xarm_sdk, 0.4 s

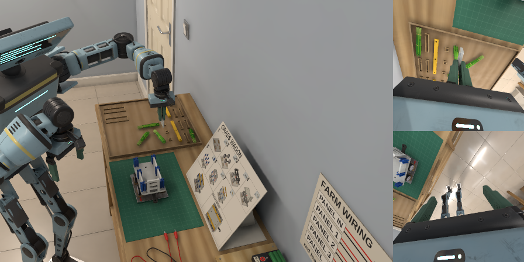R 458 -195 330, 0 0 -100, 0 -100 0, 110. L 465 411 157, 0 1 -100, -74 -67 0, 5. Base. Camera 1216 -944 1220, -32 74 -59, 91 42 5
right.set_servo_cartesian([458.4, -195.4, 329.6, -179.9, 0.0, -0.1])
right.set_gripper_position(850)
left.set_servo_cartesian([465.4, 411.1, 157.2, -179.8, 0.2, -47.7])
left.set_gripper_position(36)
base.move(0.0, 0.0, 0.0)

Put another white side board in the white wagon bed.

right.set_servo_cartesian([458.3, -195.6, 330.4, -179.9, -0.1, -0.1])
left.set_servo_cartesian([479.8, 312.0, 170.0, -180.0, 0.1, -47.8])
left.set_gripper_position(0)
